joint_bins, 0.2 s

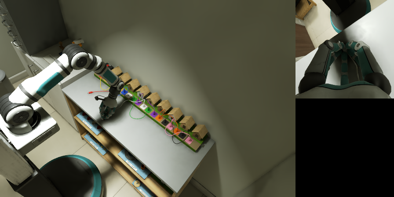R joints 5 63 88 -5 63 -5, 474 -57 19, -57 -2 -82, 82 5 -57, 16, tips 0 -17 147, 16 -5 147, 10 12 146, -10 12 146, -17 -5 147. Torso joints 774. Base. Camera 15 -776 1203, 51 39 -77, 66 -75 6

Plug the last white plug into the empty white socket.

128 128 128 128 128 128 16 128 129 126 126 128 126 126 126 126 128 127 126 130 128 126 128 128 128 128
